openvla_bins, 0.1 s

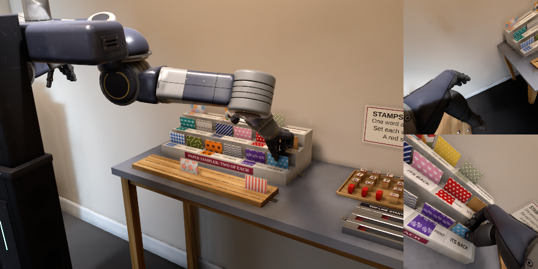R 252 72 1291, 17 87 47, 60 -47 65, 0, tips 14 40 124, 23 54 126, 6 55 125, -10 41 61, -21 40 55. L -523 -199 1447, 5 94 33, -48 31 -82, 96, tips 15 12 123, 21 -106 124, 4 -106 125, -13 -107 122, -28 -104 102. Base. Camera 589, -5 -94 -33

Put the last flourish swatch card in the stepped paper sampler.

128 128 128 128 128 128 0 128 126 128 128 130 129 128 129 128 128 128 128 128 128 128 128 128 128 128 128 128 255 128 128 128 128 128 128 128 128 128 128 128 128 128 128 128 128 128 128
